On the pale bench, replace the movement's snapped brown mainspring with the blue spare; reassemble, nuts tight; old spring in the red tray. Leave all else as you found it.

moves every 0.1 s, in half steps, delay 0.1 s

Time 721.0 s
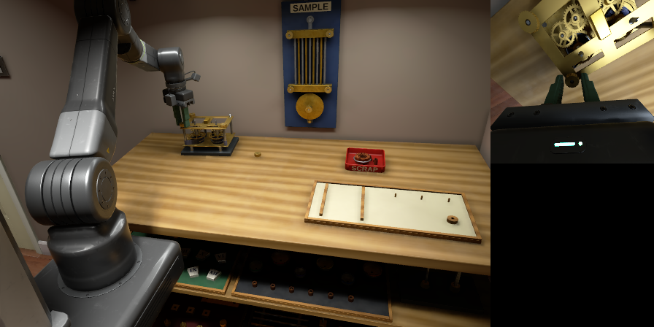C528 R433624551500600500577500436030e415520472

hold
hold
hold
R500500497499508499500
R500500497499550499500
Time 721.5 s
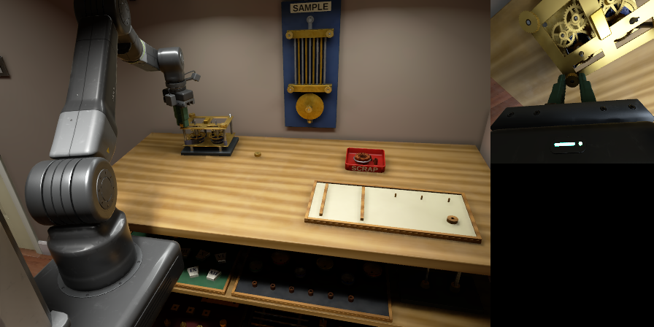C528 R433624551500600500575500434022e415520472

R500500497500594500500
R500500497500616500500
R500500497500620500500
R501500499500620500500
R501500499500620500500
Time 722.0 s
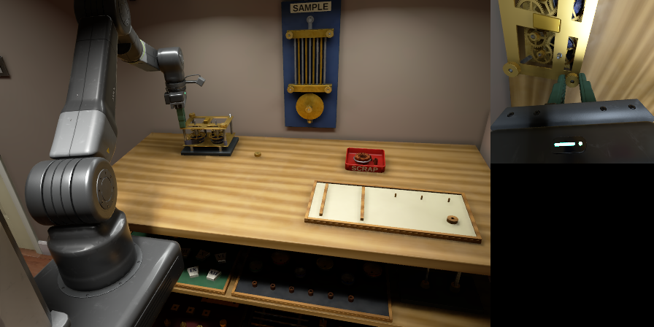C528 R433624551500600500485500401022e415520472

R501500499500622500500
R501500499500622500500
R501500499500620500500
R501500499500620500500
R501500499500620500500
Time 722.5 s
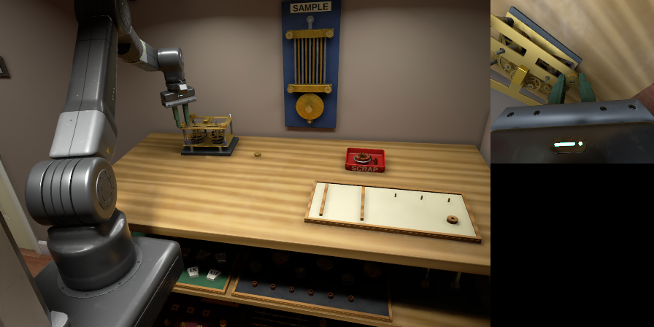C528 R433624551500600500405500470022e415520472

R501500499500620500500
R501500499500620500500
R501500499500620500500
R501500499501622499500
R501500499501622499500
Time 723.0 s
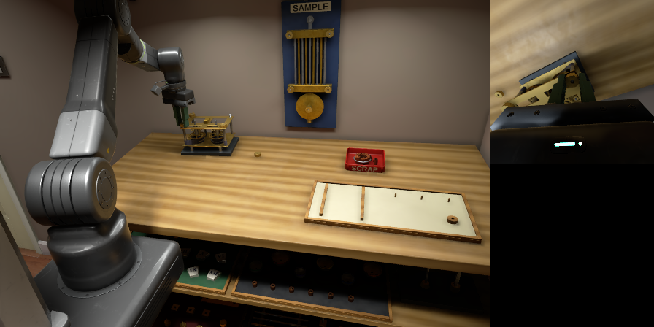C528 R432624551500600500431500573022e415520472

R501500499500620500500
R501500499500620500500
R501500499500620500500
R501500499500620500500
R501500499500620500500
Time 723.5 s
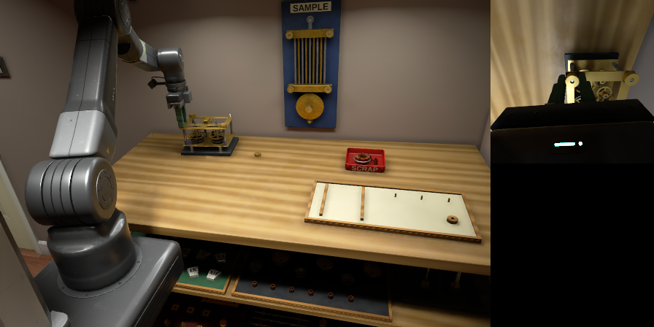C528 R432624551500600500535500594022e415520472

R501500499500620500500
R501500499501620499500
R501500499501612499500
R501500499500572500500
R501500499500528500500
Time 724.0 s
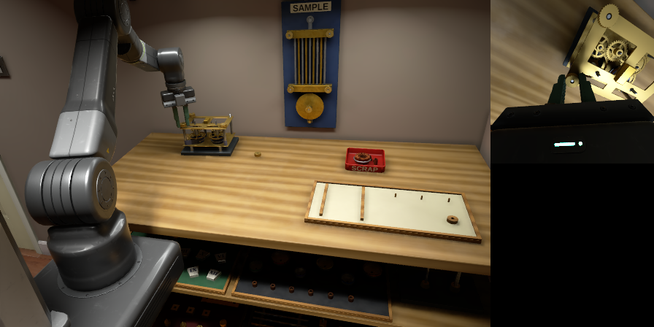C528 R433624551500600500597500524022e415520472

hold
hold
R501500499500498500510
R501500499500498500508
hold
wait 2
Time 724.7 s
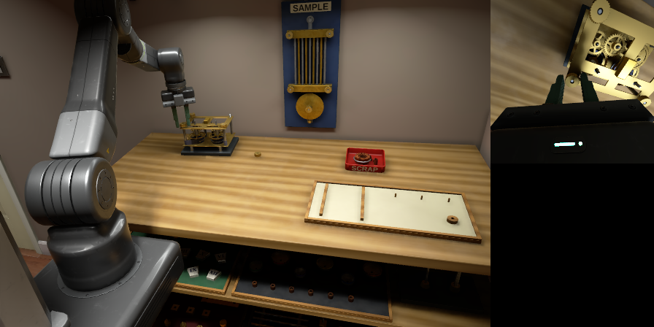C528 R433624551500600500598500522030e415521472

R500496497
R500496497500492500500
R500498497500450500500
R500498497500406500500
R500498497500384500500
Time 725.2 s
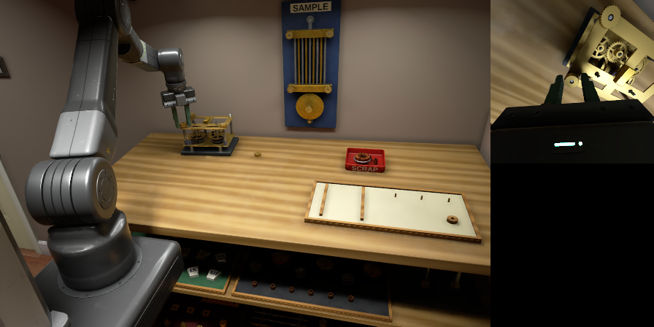C528 R433624551500600500584500555030e415521472

R500498497500380500500
R500498497501380501500
R501498499501380501500
R501498499500380500500
R500500497500380500500
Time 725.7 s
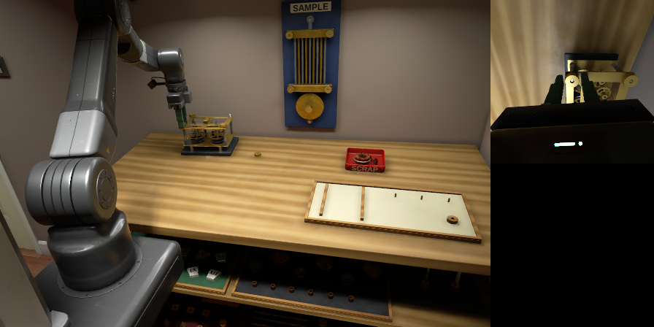C528 R433624551500600500488500599030e415520472

R500498497500380500500
R500498497500380500500
R500498497500380500500
R500498497500378500500
R501498499500378500500
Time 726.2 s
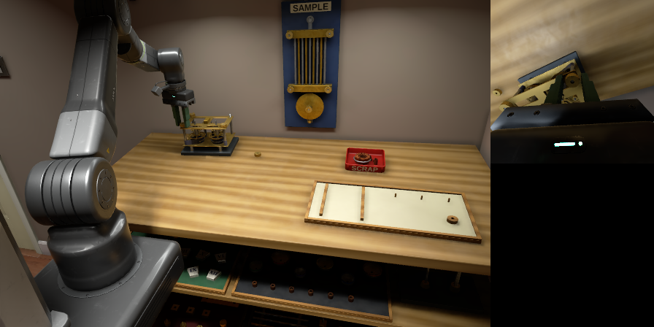C528 R433624551500600500405500532030e415520472

R501498499500380500500
R500500497500380500500
R500498497500380500500
R500498497500380500500
R501498499500380500500
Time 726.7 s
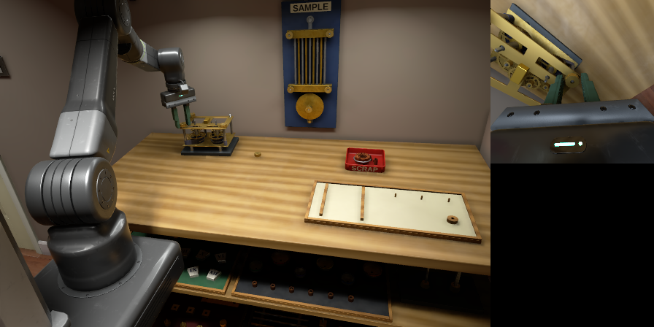C528 R433624551500600500429500429030e415520472

R501498499500380500500
R500498497501380499500
R500498497501380499500
R500498497500380500500
R501498499499380501500
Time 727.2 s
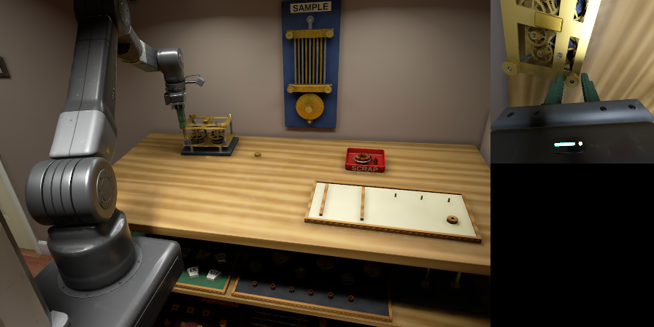C528 R433624551500600500532500405030e415520472

R501500499500388500500
R500498497500428500500
hold
hold
hold
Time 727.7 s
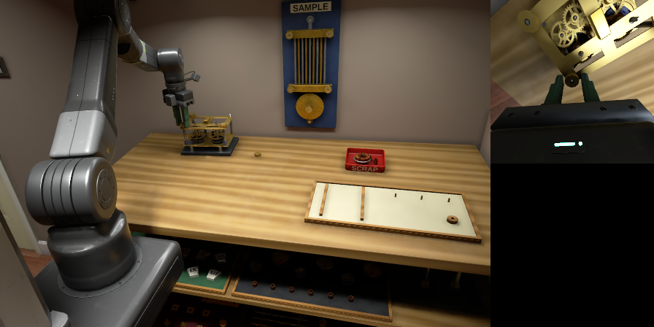C528 R433624551500600499577499436030e415520472

R501500499501500501470
hold
hold
hold
hold
hold
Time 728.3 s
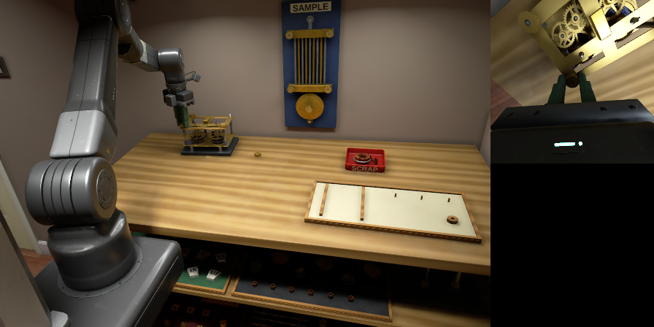C528 R433624551500600500577500436023e415520472

R500498497500526500500
R500498497500574500500
R500498497500608500500
R500498497500618500500
R500498497500620500500
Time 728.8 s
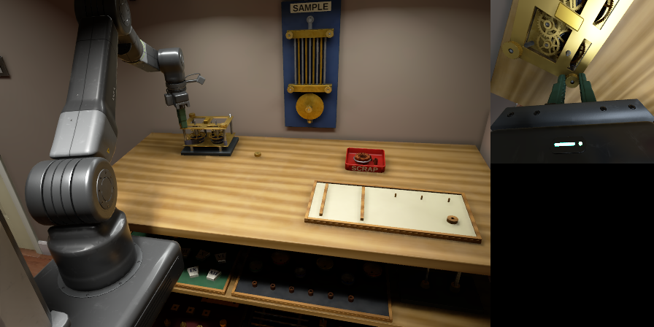C528 R433624551500600500519500402023e415520472

R500498497500622500500
R500498497500620500500
R500498497500620500500
R501498499500620500500
R501498499500620500500
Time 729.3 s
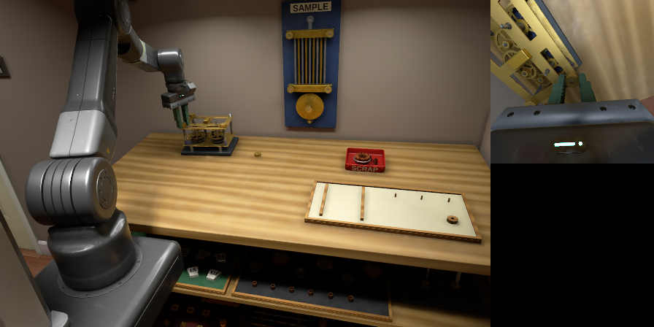C528 R433624551500600500420500440023e415520472

R501498499500620500500
R501498499500622500500
R501498499500622500500
R501498499500620500500
R501498499500620500500
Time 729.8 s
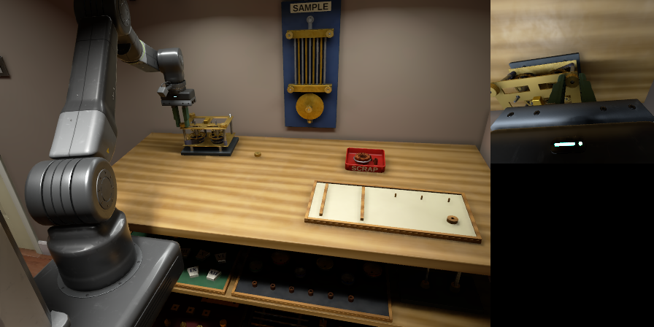C528 R432624551500600500411500546023e415520472

R501498499500620500500
R501498499500620500500
R501498499500620500500
R501498499500622500500
R501498499500622500500
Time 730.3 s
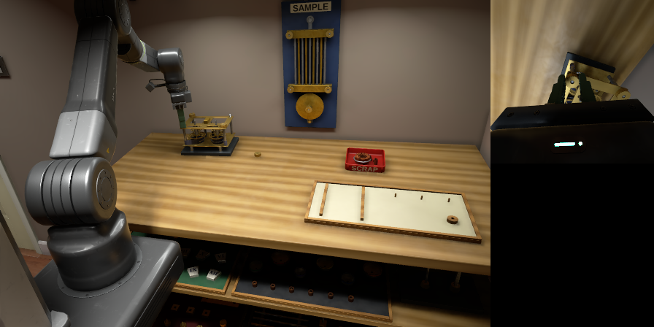C528 R432624551500600500503500600023e415521472

R503498497500620500500
R503498497500620500500
R503498497500620500500
R503498497500620500500
R503498497500594500500
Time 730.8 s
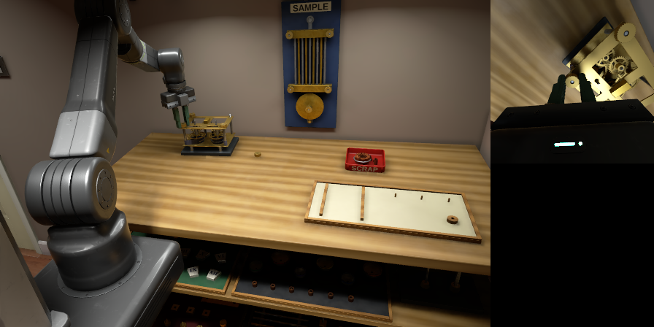C528 R432625551500600500591500542023e415521472

R501498496500546500500
hold
R501498496500502500500
hold
hold
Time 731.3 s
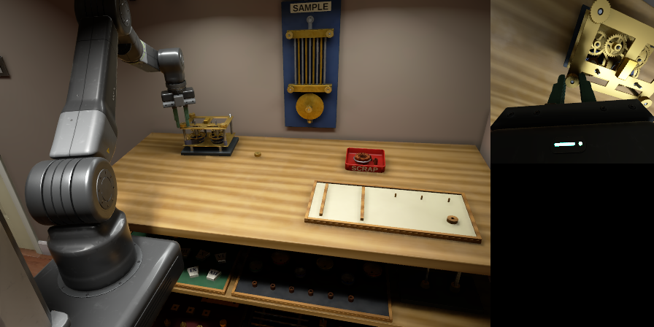C528 R432625551500600500598500521022e415520472

R501498496500498500510
R501498496500498500508
hold
hold
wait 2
R500498500500472500500
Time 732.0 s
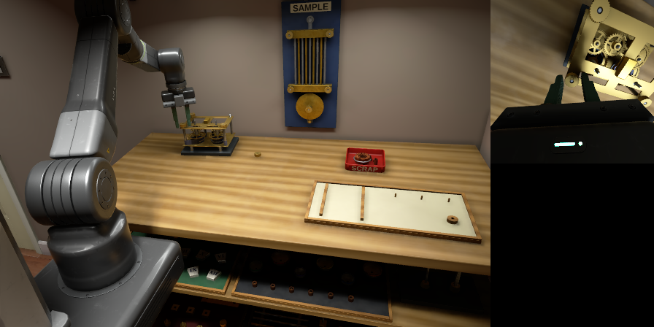C528 R433624551500600500598500522030e415520472

R500498500500426500500
R500498497500392500500
R500498497500382500500
R500498497500380500500
R500498497500380500500
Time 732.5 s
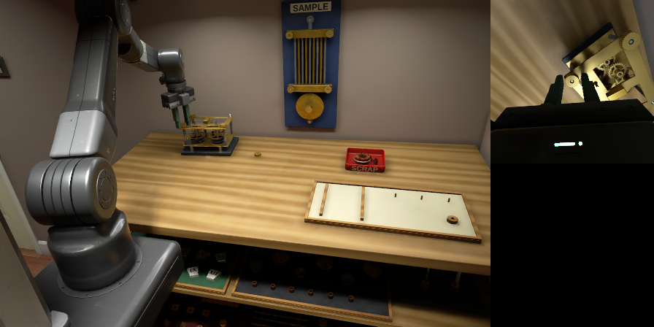C528 R433624551500600500552500585031e415521472

R500498497500380500500
R501498499500380500500
R501498499500380500500
R501498499500380500500
R500498497500378500500
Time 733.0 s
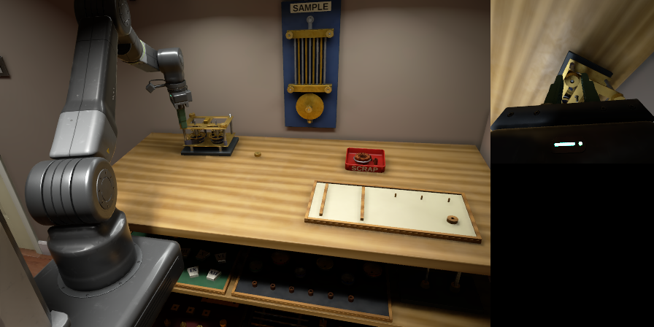C528 R433624551500600500446500584031e415520472

R500498497500378500500
R500498497500380500500
R500500497500380500500
R500500497500380500500
R501498499500380500500
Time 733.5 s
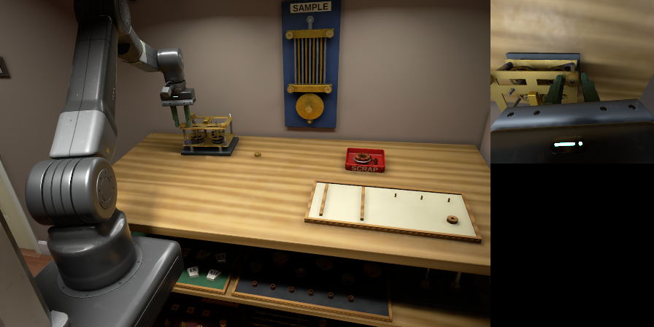C528 R433624551500600500401500488031e415520472

R501498499500380500500
R500498497500380500500
R500498497500380500500
R500498497500380500500
R501498499500380500500
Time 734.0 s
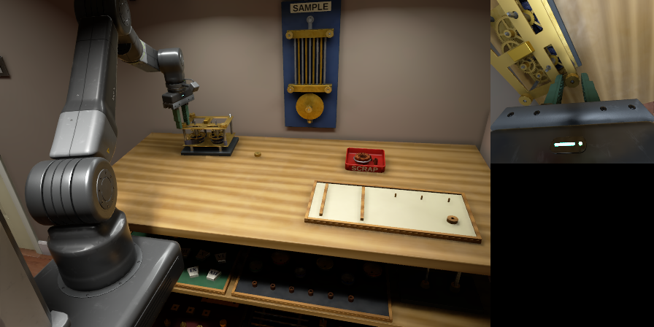C528 R433624551500600500467500406031e415520472

R501498499500380500500
R500498497500406500500
R500498497500454500500
hold
hold
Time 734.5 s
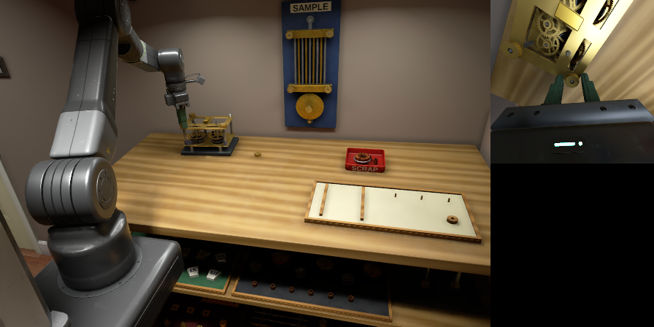C528 R433624551500600500541500409030e415521472

R500498497501500499470
hold
R500498497500500500500
hold
hold
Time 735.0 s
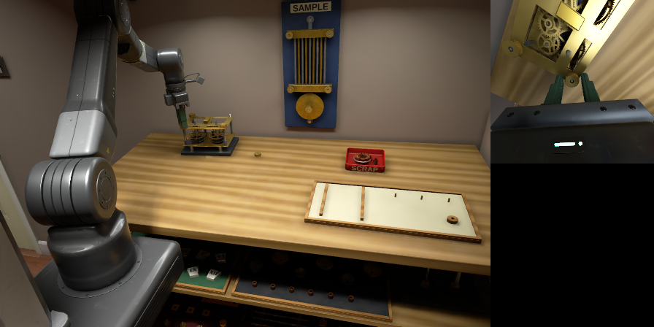C528 R433624551500600500541500409025e415520472

hold
R501498499500508500500
R501498499500550500500
R501498499500594500500
R501498499500616500500
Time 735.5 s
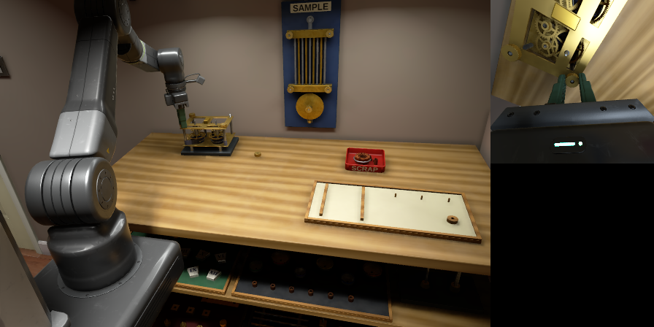C528 R433624551500600500517500402022e415521472

R501498499500620500500
R501498499500620500500
R501498499500620500500
R501498499500620500500
R501498499500620500500
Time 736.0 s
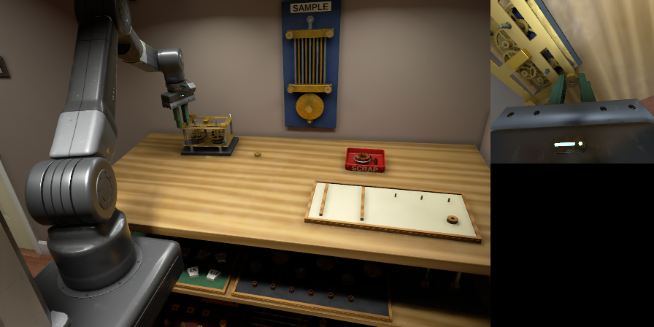C528 R433624551500600500420500440022e415521472

R501500499500620500500
R501500499501620499500
R501498499501622499500
R501498499500622500500
R501498499500620500500
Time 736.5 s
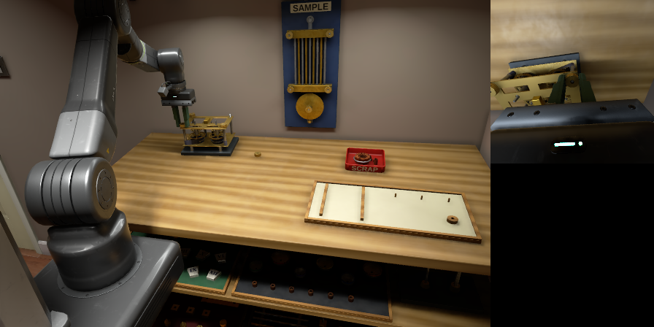C528 R432624551500600500411500546022e415521472

R501498499500620500500
R501498499500620500500
R501498499501620499500
R501498499501620499500
R501498499500620500500
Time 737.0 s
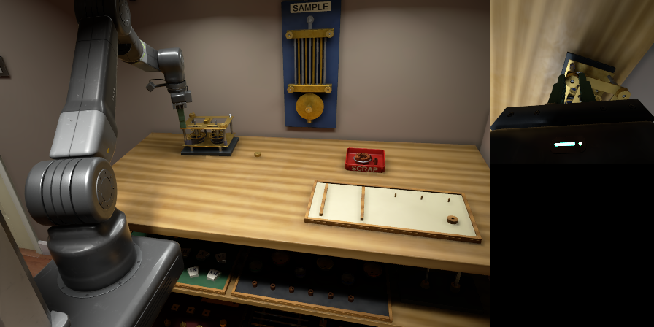C528 R432624551500600500502500600022e415521472

R501498499500620500500
R501498499500622500500
R501498499500622500500
R501498499500612500500
R501498499501570499500
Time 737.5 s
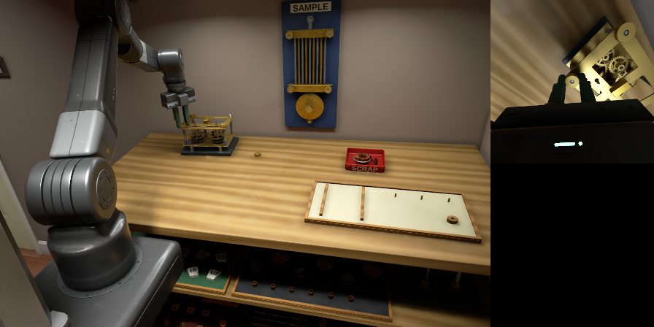C528 R432625551500600500591500542022e415521472

R501498499501526499500
hold
R501498499500500500500
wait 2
R501498499500500500510
R501498499500500500508
hold
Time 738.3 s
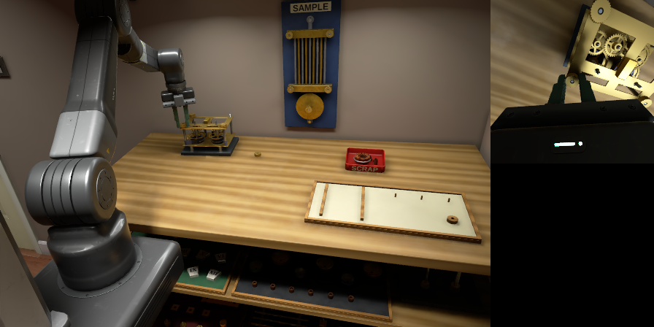C528 R433625551500600500598500522022e415521472

hold
hold
hold
R500500497500492500500
R500498497500450500500
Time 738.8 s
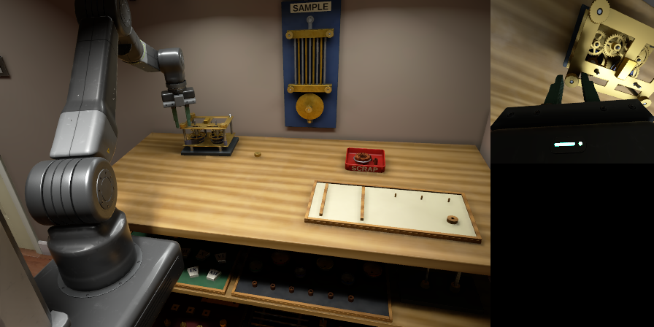C528 R433625551500600500597500524030e415521472

R500498497500406500500
R500498497500384500500
R500498497500380500500
R500498497501380501500
R500498497501380501500
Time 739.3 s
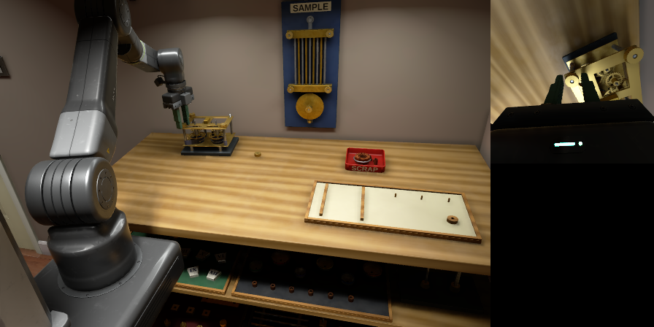C528 R433625551500600500532500595030e415520472

R501498499500380500500
R501498499500378500500
R500500497500378500500
R500498497500380500500
R500498497500380500500
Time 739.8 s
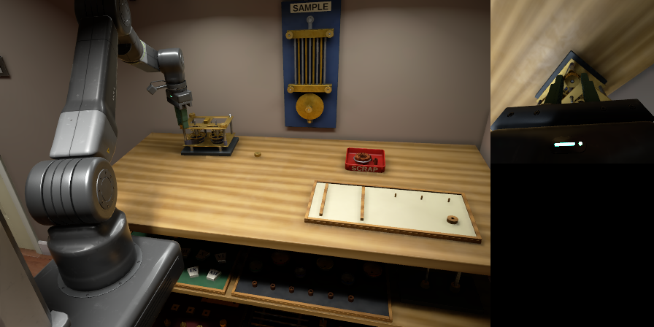C528 R433625551500600500429500570030e415520472

R500498497500380500500
R500498497500380500500
R500498497500380500500
R501498499500380500500
R501500499500380500500
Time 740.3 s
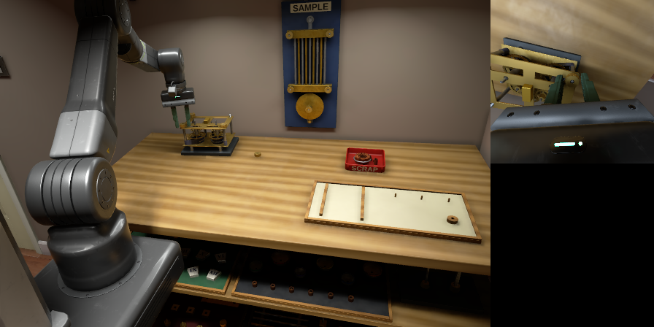C528 R433624551500600500406500467030e415521472

R500500497500380500500
R500498497500380500500
R500496497501380499500
R501498499501380499500
R500498497500380500500
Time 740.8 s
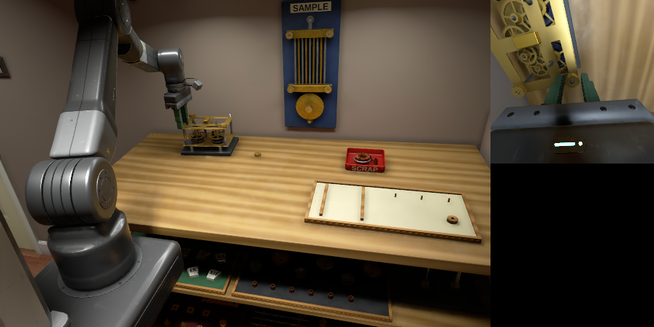C528 R433625551500600500488500401030e415520472

R501498499500388500500
R501498499500428500500
hold
R500498497500496500500
hold
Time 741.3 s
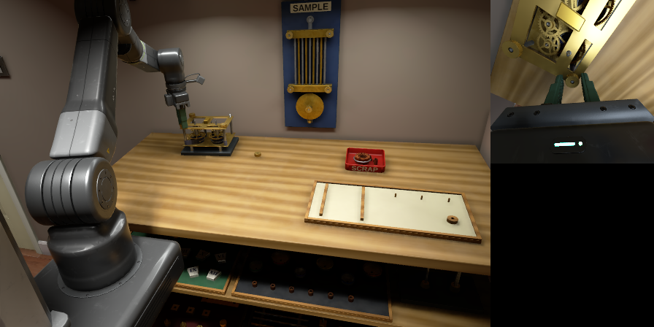C528 R433624551500600500541500409030e415521472

R500498497500500500470
hold
hold
hold
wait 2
R500500497500508500500
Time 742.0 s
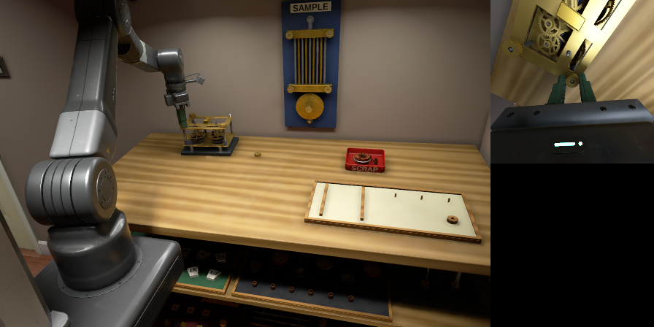C528 R433625551500600500541500409022e415521472

R500500497500546500500
R500500497500588500500
R500500497500608500500
R500500497500612500500
R501500499500612500500
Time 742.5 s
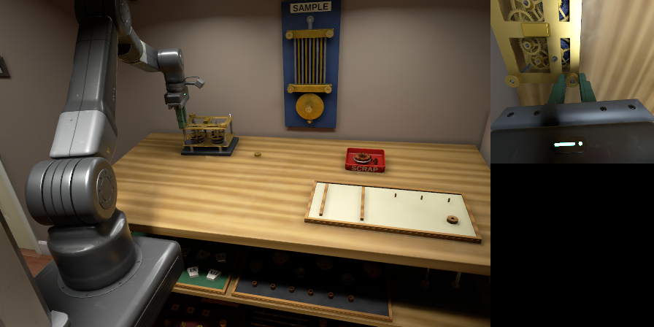C528 R433625551500600500468500405022e415521472

R501500499501612499500
R501500499501612499500
R501500499500612500500
R501500499500610500500
R501500499500610500500
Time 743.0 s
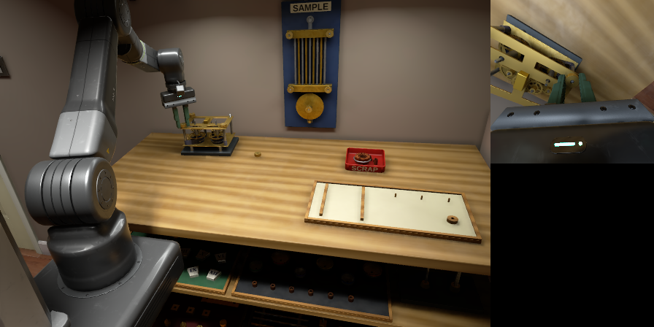C528 R433625551500600499402500478022e415521472

R501500499501612499500
R501500499501612499500
R501500499501612499500
R501500499500612500500
R501500499500612500500
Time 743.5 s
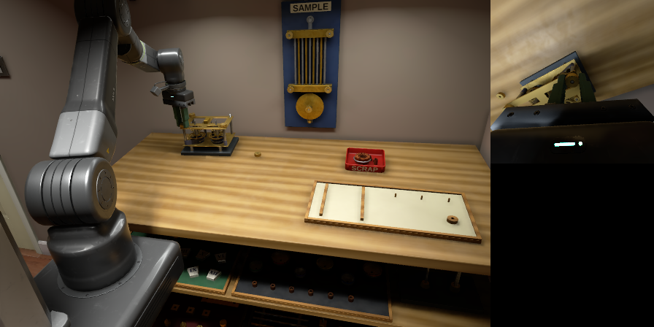C528 R432625551500600499432500573022e415521472

R501498499501612499500
R501498499501612499500
R501498499501612499500
R501500499500612500500
R501500499500612500500
